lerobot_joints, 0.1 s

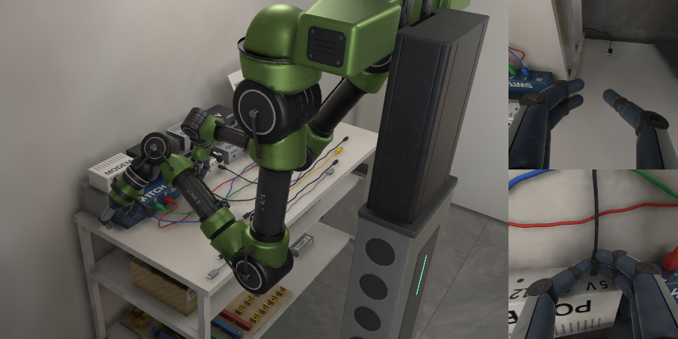R joints -9 23 72 -30 -90 -89, 622 -167 813, 6 19 -98, -15 97 18, 5, tips 0 -10 144, 12 12 146, -12 12 147. L joints -3 -4 129 -41 -99 -95, 492 276 972, 43 -1 -90, 1 100 0, 24, tips 0 21 145, 12 -20 147, -12 -20 147. Torso joints 642. Base. Camera -386 951 1764, 49 -70 -51, -81 -59 3
{"right_j1.pos": -8.8, "right_j2.pos": 22.6, "right_j3.pos": 72.3, "right_j4.pos": -29.8, "right_j5.pos": -90.3, "right_j6.pos": -88.9, "right_grip.pos": 4, "right_thumb_x.pos": 0.0, "right_thumb_y.pos": -9.6, "right_thumb_z.pos": 143.6, "right_index_x.pos": 11.5, "right_index_y.pos": 12.3, "right_index_z.pos": 145.5, "right_middle_x.pos": -11.5, "right_middle_y.pos": 12.1, "right_middle_z.pos": 146.7, "left_j1.pos": -2.7, "left_j2.pos": -3.7, "left_j3.pos": 128.9, "left_j4.pos": -41.3, "left_j5.pos": -98.7, "left_j6.pos": -94.9, "left_grip.pos": 19, "left_thumb_x.pos": 0.0, "left_thumb_y.pos": 21.2, "left_thumb_z.pos": 145.3, "left_index_x.pos": 11.5, "left_index_y.pos": -19.8, "left_index_z.pos": 146.8, "left_middle_x.pos": -11.5, "left_middle_y.pos": -19.8, "left_middle_z.pos": 146.8, "t1.pos": 642.0, "forward.pos": 0.0, "left.pos": 0.0, "turn_left.pos": 0.0}

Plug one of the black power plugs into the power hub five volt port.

{"right_j1.pos": -8.6, "right_j2.pos": 24.5, "right_j3.pos": 69.4, "right_j4.pos": -29.9, "right_j5.pos": -88.9, "right_j6.pos": -88.2, "right_grip.pos": 0, "right_thumb_x.pos": 0.0, "right_thumb_y.pos": 6.9, "right_thumb_z.pos": 135.4, "right_index_x.pos": 11.5, "right_index_y.pos": -0.7, "right_index_z.pos": 140.1, "right_middle_x.pos": -11.5, "right_middle_y.pos": -3.9, "right_middle_z.pos": 140.0, "left_j1.pos": -2.7, "left_j2.pos": -3.4, "left_j3.pos": 128.5, "left_j4.pos": -41.3, "left_j5.pos": -98.7, "left_j6.pos": -94.9, "left_grip.pos": 19, "left_thumb_x.pos": 0.0, "left_thumb_y.pos": 20.8, "left_thumb_z.pos": 145.3, "left_index_x.pos": 11.5, "left_index_y.pos": -20.1, "left_index_z.pos": 146.9, "left_middle_x.pos": -11.5, "left_middle_y.pos": -20.1, "left_middle_z.pos": 146.9, "t1.pos": 641.9, "forward.pos": 0.3, "left.pos": 0.0, "turn_left.pos": 0.0}
